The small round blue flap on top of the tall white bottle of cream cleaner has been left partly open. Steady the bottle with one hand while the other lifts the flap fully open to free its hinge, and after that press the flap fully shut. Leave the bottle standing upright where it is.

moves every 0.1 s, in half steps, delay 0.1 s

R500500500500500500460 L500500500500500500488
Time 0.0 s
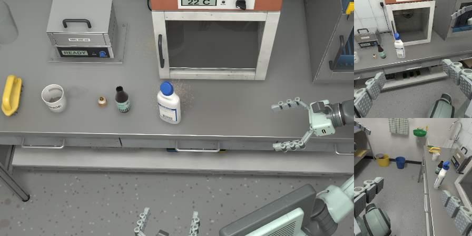C562 R555803402410543502507510599116e658847409 L484803342519541589598485486116e426848272

R490504507499502498460 L497512515
R476512521500504497460 L492530542503504500500
R461518535501508494500 L487546565506506501500
R452520542500510493500 L482556579507506502500
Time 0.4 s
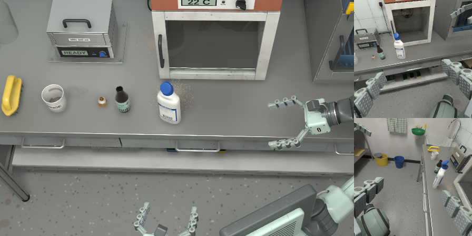C562 R551805405411545504510510599114e658845408 L483808348520540589598486484112e426851273

R448520545501512492460 L483562583507506502500
R448522545502512493460 L482562585508506501500
R448522545501510494460 L482562585508506501500
R450522546501510494460 L483562586508506501500
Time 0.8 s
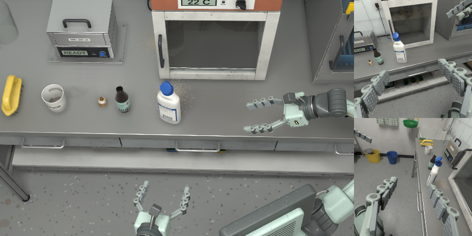C562 R540810415415551511518509598062e659834403 L479821367524535590597488479104e425865277

R450520546501512494460 L483562586507504502500
R448520545501512494460 L482562585507504502500
R448520545501510494500 L482562585508506501500
R450520546501510494500 L481562587510506503500
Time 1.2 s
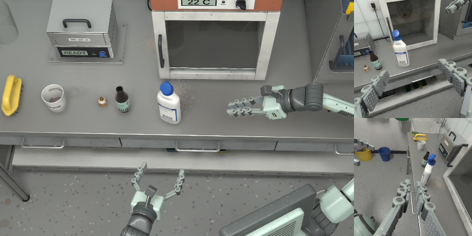C562 R529815425419555518526508596004e655820400 L476835386528531591596491474104e427879283

R450520546502512493500 L481562587510504503500
R448520545502512493500 L483562586507504502500
R448520545501512494500 L482562585507506502500
R450520546501512494500 L480562586508506501500
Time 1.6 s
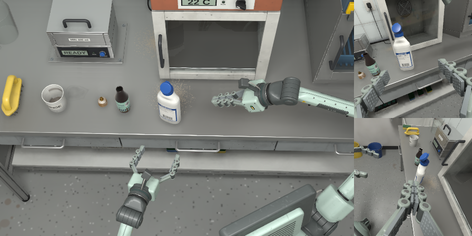C562 R519819434423560524534505594000e645806399 L473847403531527591595494469104e432891291

R448520545501510494500 L481562587508504501500
R448520545501510494500 L484562588507504502500
R450520546501512494500e434468513 L488560590507506502500
R448520545502512493500e434482523 L495554592508504501500
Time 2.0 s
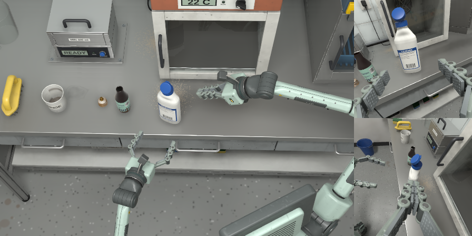C562 R506825445430564531542503591000e631796400 L469862425536521591593497463104e437899300

R453518541501510494500e442494529 L504542585506504501500
R463514534500508497500e453502528 L511528570504504502500
R477506520502504499500e473504518 L510512546
Re490502507 L505504519
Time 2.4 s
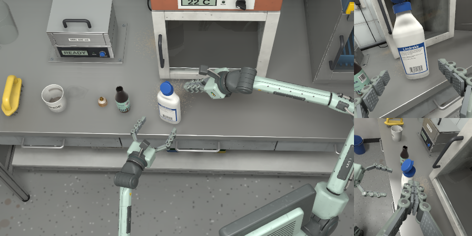C562 R497828453435567535548501588000e618794406 L470870441540518590591499460104e444902312

R500498500
hold
L500500500
L509504521502500499500
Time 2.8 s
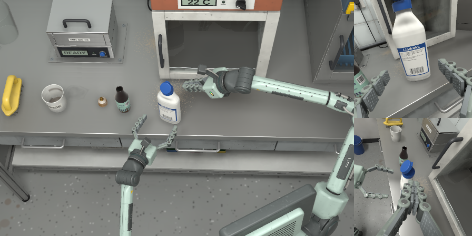C562 R496828454435567536548500588000e617794407 L470871443539518590592500460104e445902314

R500500500 L526510553503502500500
L536514573
L537516578500502500500
L525510556
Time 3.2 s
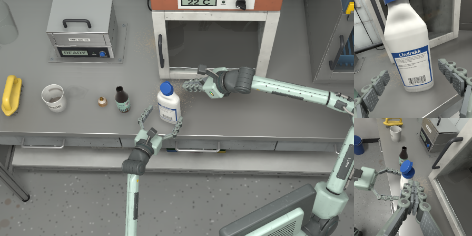C562 R496829454435567536548500588000e617794407 L475873453541517590591500459104e449902322

L513506523
hold
hold
R496500505500502500500 L500500500500500500471
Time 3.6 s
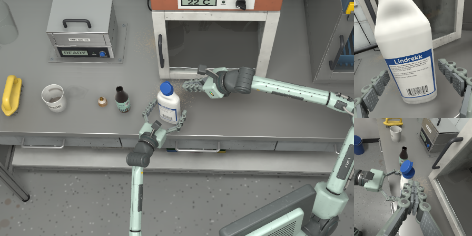C562 R496828454435567536548500588000e617794407 L479874460541517590591500458104e452900328

R477502525e474510522
R457508543500502500500e454524545
R448524545499504498500e448530547
R450532533e453528541 L498500501
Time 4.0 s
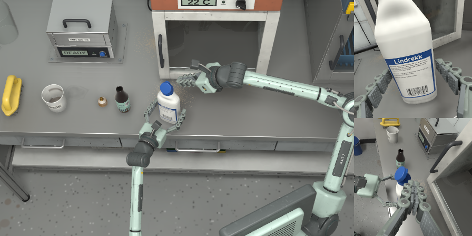C562 R490830460436567537550500587000e612797412 L479875460541517590591500458089e452900328

R471522518501502502500e475518524
hold
hold
hold
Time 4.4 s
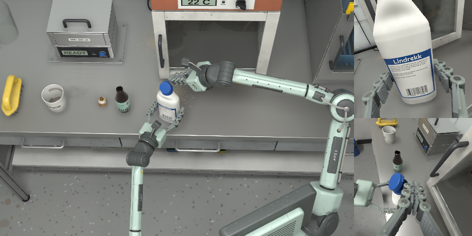C562 R485834464436567538551500586000e605801417 L478875460541517590591500458078e452900328

hold
hold
L499498498
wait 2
R496490491 L499496498
R491480482e493500500
R487478473e492504503
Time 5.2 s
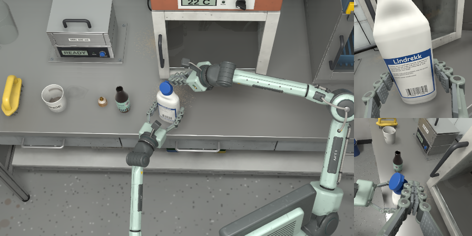C562 R484833463436567538551500586000e605800417 L478875460541517589591500458078e452900328

R485484471e490498500
R483490468e488498501
R483492468e489502506
R484498472e487500503
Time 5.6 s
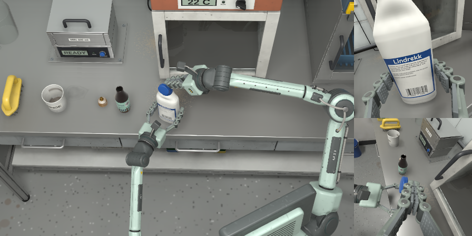C562 R481830458436567538551500586000e603800417 L478875460541517590591500458078e452900328

R482504473e486496498
R482506473e487502503
R486508475e489508509
R491508482e493508508
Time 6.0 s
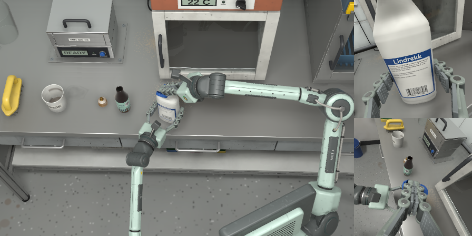C562 R477830451436567538551500586000e600800418 L478875460541517590591500458078e452900328

R496508488
R498502494
hold
hold
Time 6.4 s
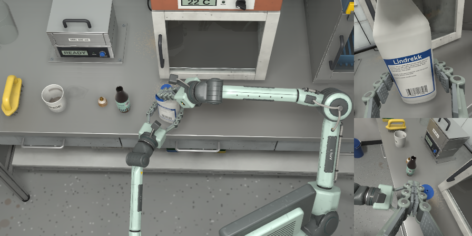C562 R476831448436567538551500586000e599801419 L478875460541517590591500458078e452900328

R502490486
R501482472
R492492463e493496498
R485512461e486508508
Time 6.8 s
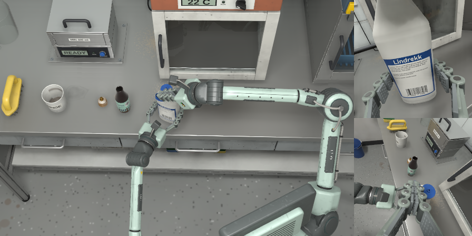C562 R476829445436567538551500586000e599800417 L478875460541517590591500458078e452900328

R487532473e490510510
R493540485
R499542496
R502534503
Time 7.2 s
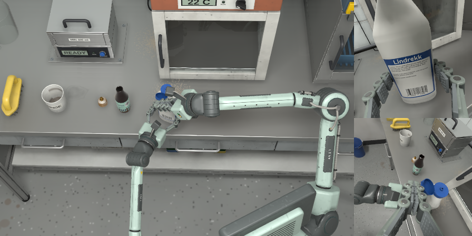C562 R473835439436567538551500586000e597801419 L478875460541517589591500458078e452900328

R508506514
R513476523
R515464526
R513466527
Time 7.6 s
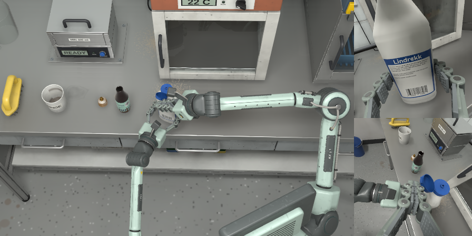C562 R474838441436567538551500586000e598802420 L478875460541517589591500458078e452900328

R513470530
R514476532
R513484533e507514510
R511492534
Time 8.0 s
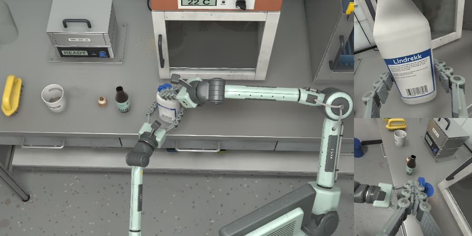C562 R477831449436567538551500586000e601803420 L478875460541517590591500458078e452900328

R510502536
R507508532
R505512526
R502514519
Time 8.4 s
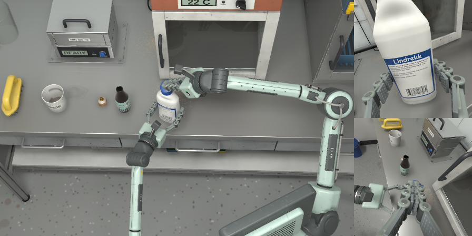C562 R479831457436567538551500586000e601806422 L478875460541517589591500458078e452900328

R502514509
R501514502
R500510497
hold
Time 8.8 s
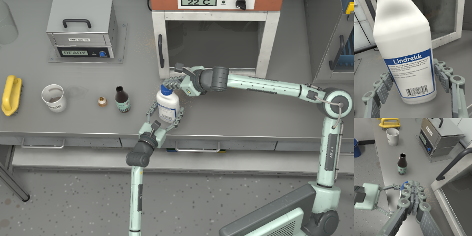C562 R480833459436567538551500586000e602808423 L478875460541517590591500458078e452900328

hold
R500508500
R500506500499500498540 L502498499500500500526
R503492498499500498540
R508476494499500498540
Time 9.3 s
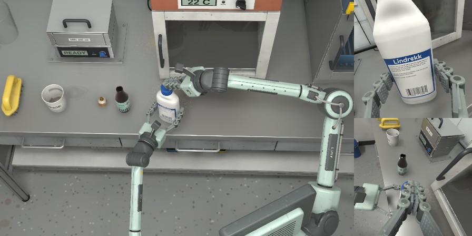C562 R480833459436567538551500586000e602808423 L478875460541517590591500458078e452900328

R522464486500500500540
R536464478500500500540
R546470475500500500540e541502494 L498504501
R549474472500500500540e544506494
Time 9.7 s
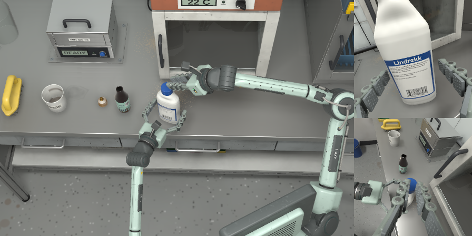C562 R486826455436567538551500586021e606806421 L478874460541517590591500458104e452900328

R548480471500500500540e542506493 L498502497
R547486472500500500540 L495498486
R542490476499500498540 L479492456
R537492479499500498540 L464486424e471518439
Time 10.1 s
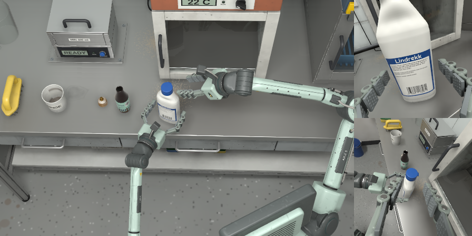C562 R496822449435566538551500586055e616807420 L477874458541517590591500458104e452900327

R528492481499500498540 L460486412
R520494487499500498540 L466486423500500500500
R511498494500500500528 L479492456
L493498485
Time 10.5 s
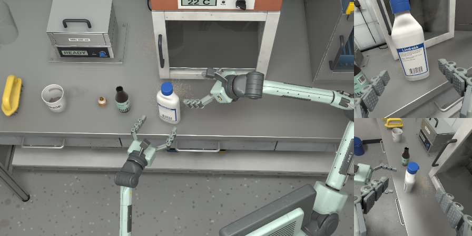C562 R502821446436567538551500586109e621808419 L469870440540517590591500459104e445903313

hold
hold
hold
R500500500
hold
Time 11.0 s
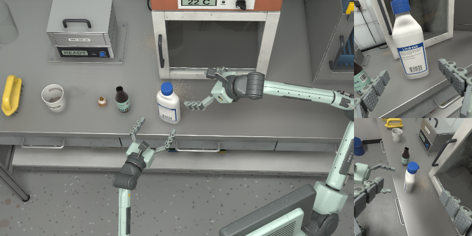C562 R502821446436567538551500586116e622809419 L469870440541517590591500459104e444903312

L501502502
hold
hold
hold
hold
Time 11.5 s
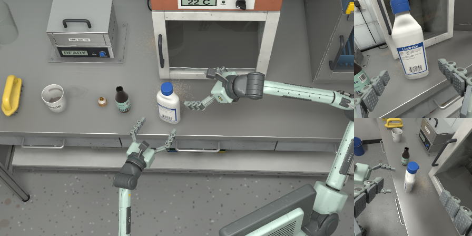C562 R502821446436567538551500586116e622809419 L469871440541517590591500459104e444904312

hold
hold
hold
hold
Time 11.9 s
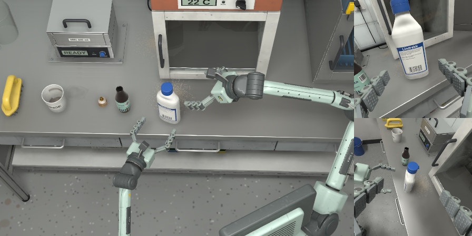C562 R502821446436567538551500586116e622809419 L469871440541517590591500459104e444904312

hold
hold
hold
hold
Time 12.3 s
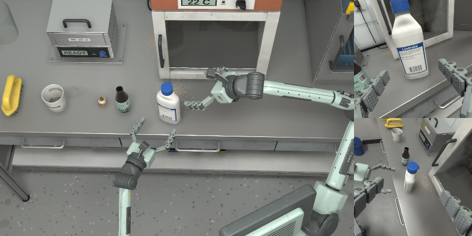C562 R502821446436567538551500586116e622809419 L469871440541517590591500459104e444904312

done
